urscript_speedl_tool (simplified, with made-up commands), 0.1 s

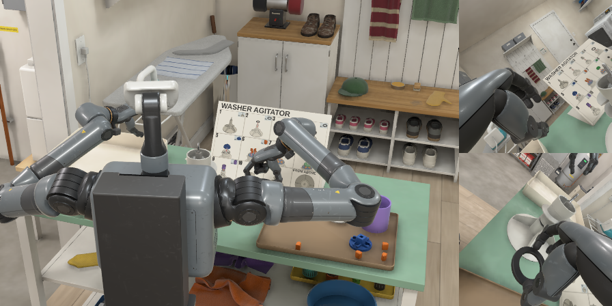R 112 988 1692, -1 100 0, -92 -1 38, 36, tips 17 11 115, 27 82 116, 6 45 64, -13 42 57. L -272 875 1850, 39 81 43, -55 58 -60, 36, tips 17 -20 123, 26 -73 124, 6 -73 124, -15 -73 121. Base. Camera 1161, 0 46 89, 100 -1 0

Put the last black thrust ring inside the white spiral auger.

right: speedl(in_tool([0.010, 0.196, -0.143, 0.02, -0.05, 0.13]), a=5)
right: rq_move(199)
right: set_thumb([0.000, 0.000, 0.000])
right: set_index([0.000, 0.000, 0.000])
right: set_middle([0.000, 0.000, 0.000])
right: set_ring([0.000, 0.000, 0.000])
left: speedl(in_tool([0.000, 0.000, 0.000, 0.00, 0.00, 0.00]), a=5)
left: rq_move(160)
left: set_thumb([0.000, 0.000, 0.000])
left: set_index([0.000, 0.000, 0.000])
left: set_middle([0.000, 0.000, 0.000])
left: set_ring([0.000, 0.000, 0.000])
set_base([0.000, 0.000, 0.00])
